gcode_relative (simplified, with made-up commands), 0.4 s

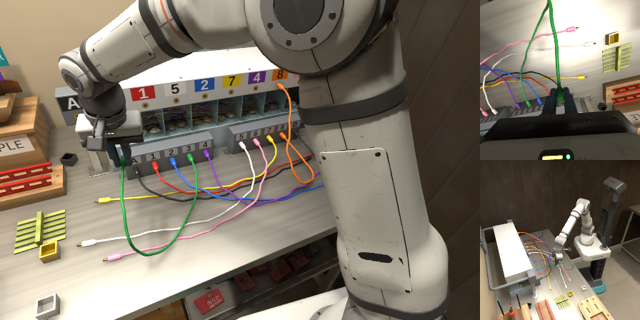R 496 355 205, 16 0 -99, 3 100 0, 13. Base. Camera -1 259 615, 71 -25 -65, -28 -96 7

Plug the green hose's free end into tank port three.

G91 G1 X103.4 Y16.2 Z23.6 A-0.5 B-0.3 C7.9 S0.1
